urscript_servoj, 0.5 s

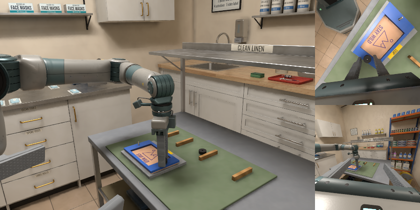R joints -5 41 42 142 -71 65 -8, 419 -285 310, 58 81 -7, 79 -58 -21, 128. L joints 82 41 -88 109 -97 89 -127, 571 196 52, 0 0 -100, 25 97 0, 46. Torso joints 693. Base. Camera 514 -543 479, 6 95 -30, 100 -7 -4
servoj([-0.0800, 0.7161, 0.7277, 2.4772, -1.2314, 1.1403, -0.1330]) # right
rq_move(0) # right
servoj([1.4301, 0.7171, -1.5296, 1.9001, -1.6867, 1.5552, -2.2111]) # left
rq_move(163) # left
set_torso([0.693])
set_base([0.000, 0.000, 0.0000])

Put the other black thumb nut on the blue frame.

servoj([-0.0796, 0.7164, 0.7274, 2.4777, -1.2319, 1.1400, -0.1322]) # right
servoj([1.4456, 0.7604, -1.4949, 1.9482, -1.7981, 1.5423, -1.8052]) # left
rq_move(155) # left
set_base([0.000, 0.000, -0.0005])
